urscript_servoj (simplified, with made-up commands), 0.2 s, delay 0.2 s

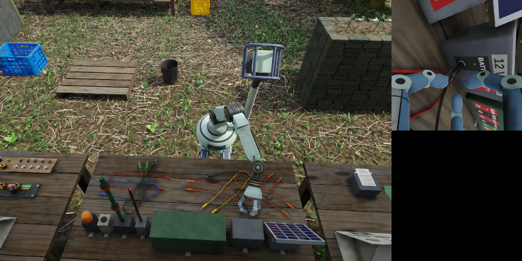R joints -22 24 79 -71 32 127, 737 157 57, 80 -17 -57, 27 -75 60, 28, tips 0 -23 133, 18 10 133, -19 11 133. Torso joints 26. Base. Camera 1340 -92 1359, -67 -4 -74, -6 100 0
servoj([-0.3802, 0.4252, 1.3743, -1.2376, 0.5505, 2.2103])
rq_move(205)
set_thumb([0.000, -0.023, 0.133])
set_index([0.018, 0.010, 0.133])
set_middle([-0.019, 0.011, 0.133])
set_torso([0.026])
set_base([0.000, 0.000, 0.0000])

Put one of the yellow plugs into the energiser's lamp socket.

servoj([-0.3410, 0.3248, 1.3822, -0.9292, 0.7878, 2.1463])
rq_move(204)
set_index([0.019, 0.011, 0.133])
set_middle([-0.020, 0.011, 0.133])
